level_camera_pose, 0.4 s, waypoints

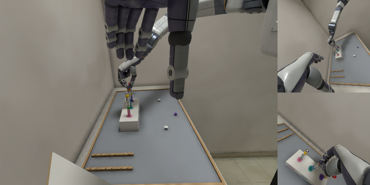R -62 221 610, 0 100 0, -100 0 -8, 1, tips 15 38 124, 24 50 125, 6 57 126, -10 41 57, -21 40 52. L 16 44 198, -11 97 23, 39 26 -88, 96, tips 15 12 123, 21 -106 124, 4 -106 125, -13 -107 122, -28 -104 102. Base. Camera 408, -3 39 92, 100 7 0
R484555403500600500400500492001t500500500i500500500m500500500r500500500l500500500 L504511299489597523539526412096t500500500i500500500m500500500r500500500l500500500 B500500500

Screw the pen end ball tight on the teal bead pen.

R484555402500600500404500529000t502516494i498496498m500490495r500502498l500502499
